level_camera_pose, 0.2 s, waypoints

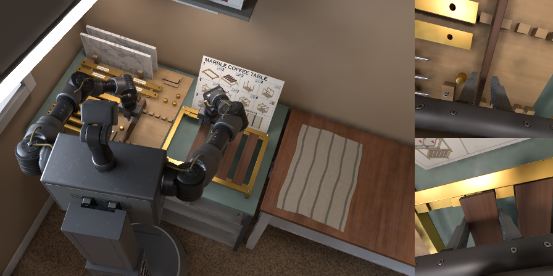R 92 1772 1071, -11 99 8, 93 13 -34, 49. L -278 1772 1090, 0 100 -1, 94 0 -35, 26. Base. Camera 1849, 5 87 49, 100 -5 0
R523943518489599508593513466049 L430943522500600499594500465026 B500500500

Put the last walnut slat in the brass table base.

R523943517489599508593513466040 L430949522500600500594500465026
